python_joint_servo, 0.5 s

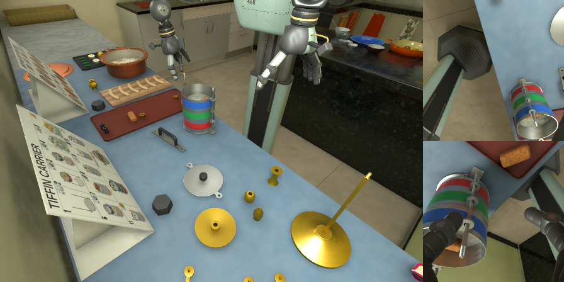R joints 106 59 -114 128 -70 9 -49, 392 -230 1058, -9 18 -98, -90 -44 0, 65, tips 0 -42 145, 23 102 130, 0 41 146, -23 102 129. L joints 135 45 -127 123 -71 24 -53, 448 243 1182, 0 0 -100, 83 -56 0, 126, tips 0 85 139, 23 -84 140, 0 -84 140, -23 -84 140. Torso joints 866. Base. Camera 1028 399 1456, -61 -43 -67, -59 81 2
right.servo_j([1.856, 1.034, -1.986, 2.230, -1.218, 0.163, -0.851])
right.gripper.move(0.065)
right.move_thumb(0.000, -0.042, 0.145)
right.move_index(0.023, 0.102, 0.130)
right.move_middle(0.000, 0.041, 0.146)
right.move_ring(-0.023, 0.102, 0.129)
left.servo_j([2.363, 0.789, -2.218, 2.142, -1.247, 0.426, -0.918])
left.gripper.move(0.126)
left.move_thumb(0.000, 0.085, 0.139)
left.move_index(0.023, -0.084, 0.140)
left.move_middle(0.000, -0.084, 0.140)
left.move_ring(-0.023, -0.084, 0.140)
torso.move(0.866)
base.move(0.000, 0.000, 0.000)

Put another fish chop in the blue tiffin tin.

right.servo_j([1.641, 1.041, -2.093, 2.160, -1.099, -0.023, -1.273])
right.move_index(0.023, 0.103, 0.128)
right.move_middle(0.000, 0.040, 0.146)
left.servo_j([2.363, 0.788, -2.218, 2.141, -1.247, 0.426, -0.917])
left.move_thumb(0.000, 0.086, 0.138)
left.move_index(0.023, -0.085, 0.140)
